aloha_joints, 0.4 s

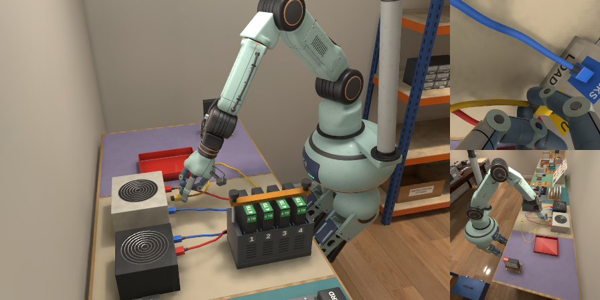R joints -23 30 108 -58 14 75, 524 198 55, 45 3 -89, 89 3 45, 19, tips 0 28 103, 10 5 147, -10 6 148. Torso joints 239. Base. Camera 602 1166 757, -17 -85 -49, -98 21 -2
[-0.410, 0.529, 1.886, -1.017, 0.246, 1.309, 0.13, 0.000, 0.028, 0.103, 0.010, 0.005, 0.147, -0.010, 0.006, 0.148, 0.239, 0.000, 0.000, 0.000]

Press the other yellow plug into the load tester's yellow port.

[-0.453, 0.592, 1.723, -0.743, 0.493, 1.165, 0.03, 0.000, 0.028, 0.103, 0.001, 0.006, 0.143, 0.001, 0.002, 0.142, 0.239, 0.000, 0.000, 0.000]
